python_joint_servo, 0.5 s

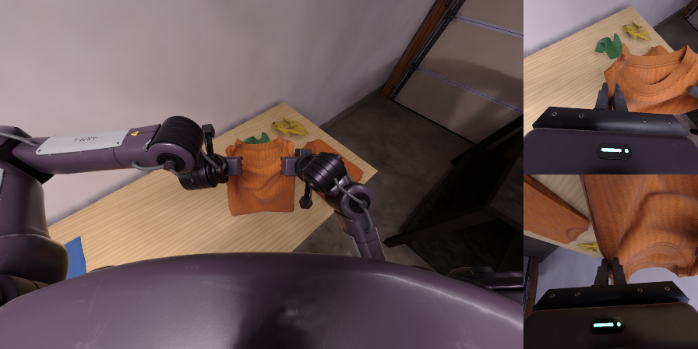R joints -6 12 -18 138 -25 -85 -135, 449 -92 1187, 66 14 -74, -10 99 10, 8. L joints 80 45 -86 135 -81 -49 171, 449 98 1188, 66 -13 -74, -9 -99 10, 8. Torso joints 941. Base. Head 0 58. Camera 123 3 1637, 53 0 -85, 0 -100 0
right.servo_j([-0.112, 0.209, -0.314, 2.410, -0.433, -1.491, -2.356])
right.gripper.move(0.008)
left.servo_j([1.395, 0.787, -1.496, 2.353, -1.417, -0.847, 2.984])
left.gripper.move(0.008)
torso.move(0.941)
base.move(0.000, 0.000, 0.000)
head.move(0.000, 1.014)

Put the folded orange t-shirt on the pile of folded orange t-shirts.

right.servo_j([-0.115, 0.203, -0.309, 2.410, -0.435, -1.489, -2.365])
right.gripper.move(0.005)
left.servo_j([1.395, 0.785, -1.496, 2.352, -1.420, -0.846, 2.988])
left.gripper.move(0.005)
base.move(0.004, -0.098, 0.088)
